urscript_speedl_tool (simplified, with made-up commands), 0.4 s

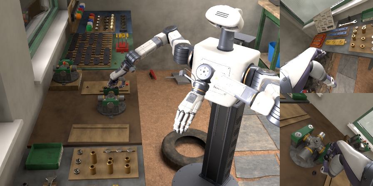R -136 988 1652, 0 100 0, -99 0 -17, 12, tips 18 27 106, 18 66 107, 7 43 74, -10 40 66, -22 39 60. L 192 785 1041, 0 100 0, 66 0 75, 96, tips 15 12 123, 21 -106 124, 4 -106 125, -13 -107 122, -28 -104 102. Base. Camera 1085, 0 52 85, 100 -1 0

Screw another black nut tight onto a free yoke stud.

right: speedl(in_tool([0.000, 0.003, -0.001, -0.01, 0.00, 0.00]), a=5)
right: rq_move(237)
right: set_thumb([0.000, 0.006, 0.000])
right: set_index([0.000, -0.003, -0.003])
right: set_middle([0.000, 0.000, 0.000])
right: set_ring([0.000, 0.000, 0.000])
right: set_little([0.000, 0.000, 0.000])
left: speedl(in_tool([0.000, 0.000, 0.000, 0.00, 0.00, 0.00]), a=5)
left: rq_move(0)
left: set_thumb([0.000, 0.000, 0.000])
left: set_index([0.000, 0.000, 0.000])
left: set_middle([0.000, 0.000, 0.000])
left: set_ring([0.000, 0.000, 0.000])
left: set_little([0.000, 0.000, 0.000])
set_base([0.000, 0.000, 0.000])
